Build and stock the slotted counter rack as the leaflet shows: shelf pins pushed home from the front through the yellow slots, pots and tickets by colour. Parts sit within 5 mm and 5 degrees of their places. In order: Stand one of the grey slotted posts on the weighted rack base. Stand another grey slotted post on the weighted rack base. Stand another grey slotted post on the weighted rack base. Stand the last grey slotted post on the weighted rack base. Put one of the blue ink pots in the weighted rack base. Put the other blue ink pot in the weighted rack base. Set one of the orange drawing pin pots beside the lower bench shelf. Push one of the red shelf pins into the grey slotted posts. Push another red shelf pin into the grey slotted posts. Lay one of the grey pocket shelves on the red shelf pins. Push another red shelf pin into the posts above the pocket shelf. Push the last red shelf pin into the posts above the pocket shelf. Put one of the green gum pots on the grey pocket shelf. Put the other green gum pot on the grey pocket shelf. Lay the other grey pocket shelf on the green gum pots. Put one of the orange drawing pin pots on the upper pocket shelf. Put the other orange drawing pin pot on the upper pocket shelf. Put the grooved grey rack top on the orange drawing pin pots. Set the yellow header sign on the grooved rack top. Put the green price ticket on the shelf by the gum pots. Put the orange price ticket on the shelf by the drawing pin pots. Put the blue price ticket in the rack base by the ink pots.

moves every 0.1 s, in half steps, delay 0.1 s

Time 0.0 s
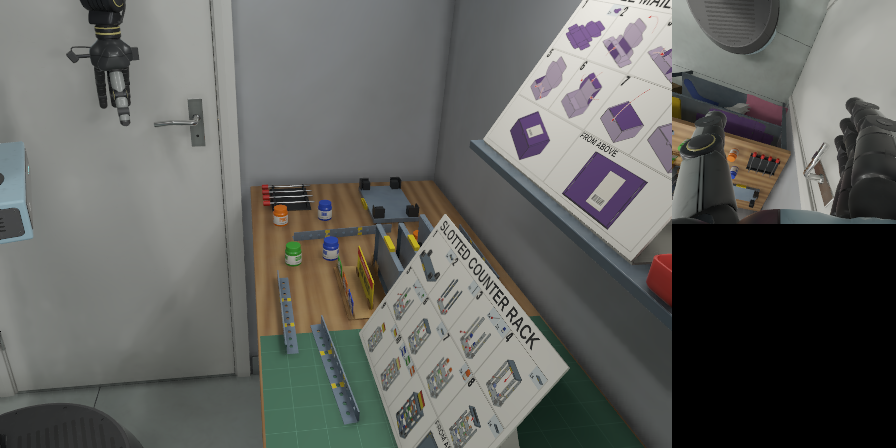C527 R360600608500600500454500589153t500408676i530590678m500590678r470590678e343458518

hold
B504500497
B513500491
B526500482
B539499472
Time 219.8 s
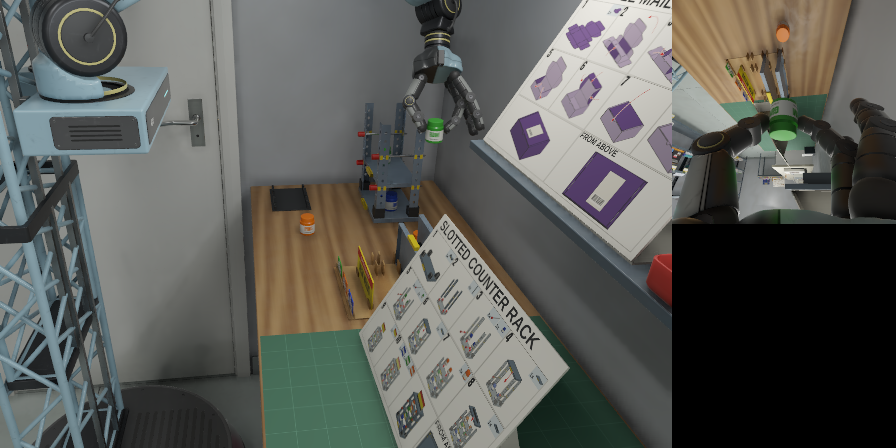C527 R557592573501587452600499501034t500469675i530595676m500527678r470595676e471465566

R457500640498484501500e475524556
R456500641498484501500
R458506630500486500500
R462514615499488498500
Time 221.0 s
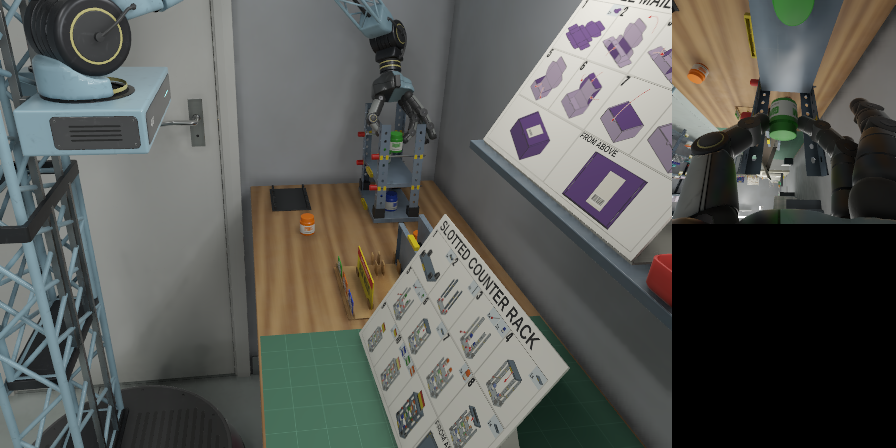C527 R543623620510586450598500519034t500469675i530595676m500527678r470595676e468496592

R499552498
R500532500
R500518500
R500506500
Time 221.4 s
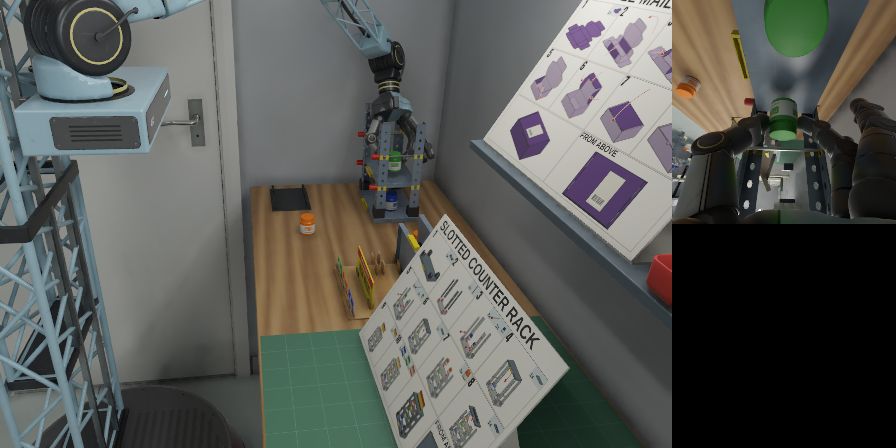C527 R543633620510586451598500519034t500469675i530595676m500527678r470595676e469501593

hold
hold
hold
R500504500
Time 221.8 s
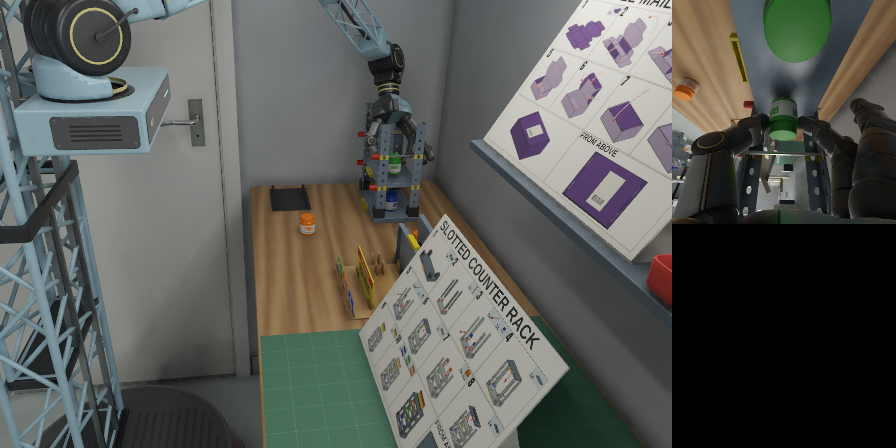C527 R543633620510586451598499519034t500469675i530595676m500527678r470595676e469501593

R500508500499500503500
R500514500
R502516499498500501500
R499514498
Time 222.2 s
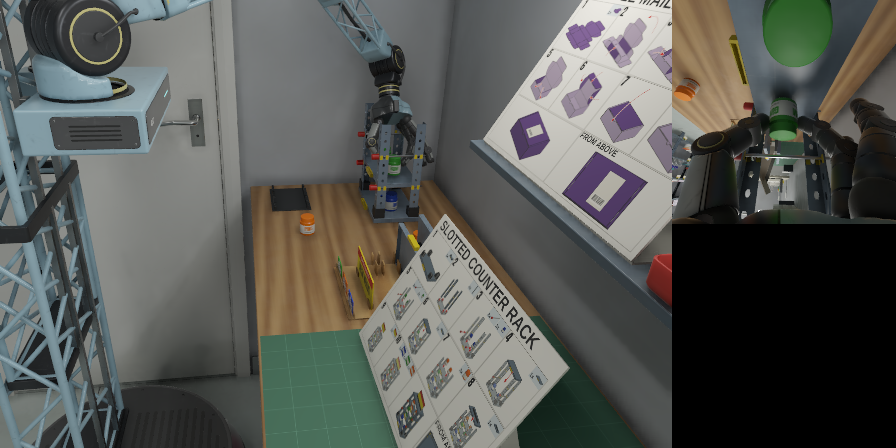C527 R543635620509586451598501519034t500469675i530595676m500527678r470595676e470504593

R500508500498500501500
R500504500
hold
hold
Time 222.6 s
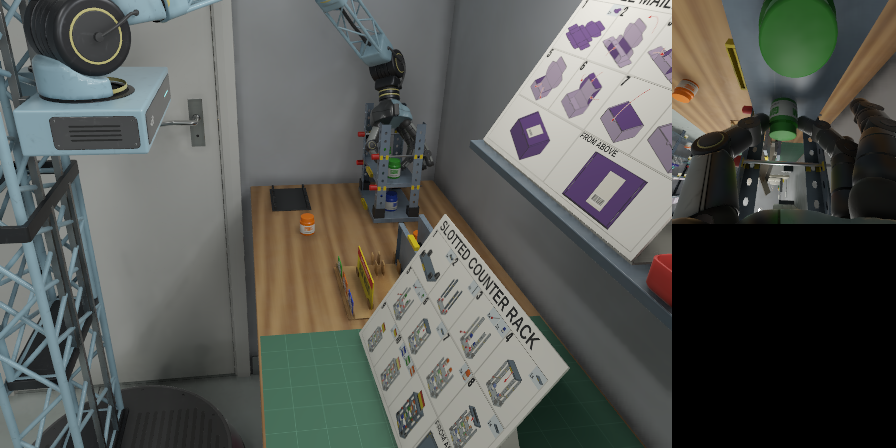C527 R543637620509586450598501519034t500469675i530595676m500526677r470595676e470505593

Rt500507498m500490497
R500500500t500499500m500499500
Rm500501500
hold
R499500498t500499500
Rm500501500
Rt500495500i500502499m500505500r500502499
Rt500492500i500515492m500510500r500515492
Ri500517491m500508500r500518489
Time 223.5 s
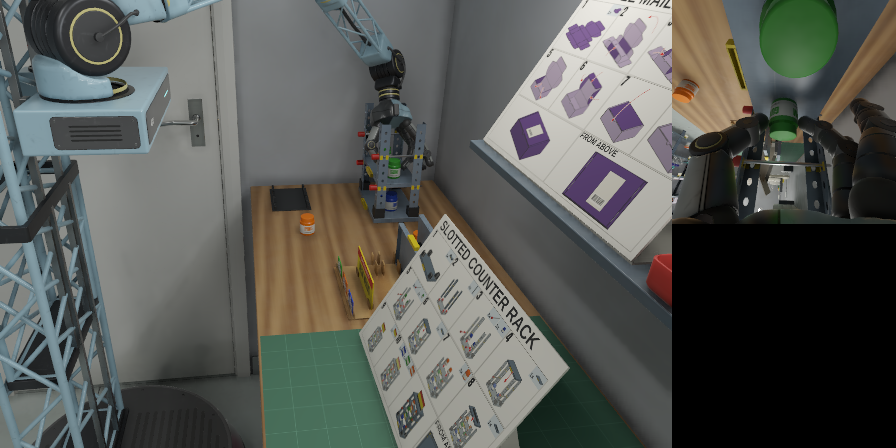C527 R543637620509586450598501519041t500466676i530595676m500530678r470595676e470505593

Rt500497500i500516490m500504500r500516490
R500496500t500499500i500515489r500515489
R500488500i500513490r500512491
R500472500
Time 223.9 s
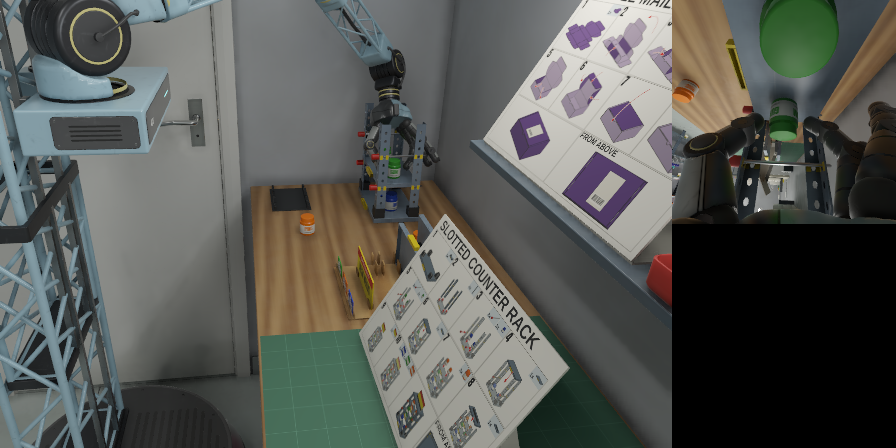C527 R543637620509586450598501519054t500461676i530617663m500537678r470619662e470505593

R499446498i500505496r500504497
R499418498
R500396500
R501382497r500502498e485422471
